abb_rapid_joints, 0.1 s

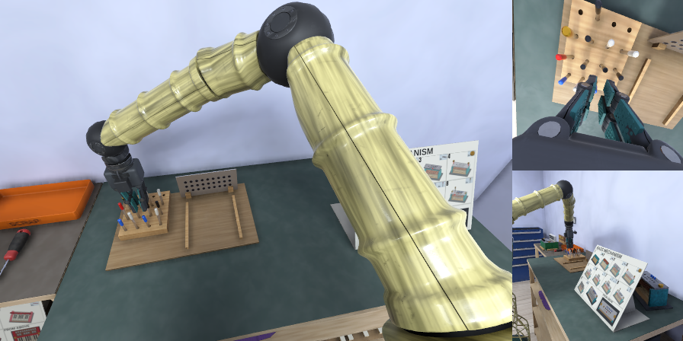R joints 116 -10 57 85 -56 -61 71, 661 300 136, 1 -2 -100, 11 -99 2, 15. Torso joints 685. Base. Head -5 41. Camera 134 -8 692, 75 -7 -65, -9 -100 0
MoveAbsJ [116.5,-9.8,57.1,84.5,-56.0,-60.5,70.6], vmax, fine, tool0;
g_MoveTo 15.1;
Set_torso [685.2];
Set_base [0.0,0.0,0.0];
Set_head [-5.2,40.8];

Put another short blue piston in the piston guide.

MoveAbsJ [116.5,-9.6,57.0,84.6,-56.0,-60.5,70.5], vmax, fine, tool0;
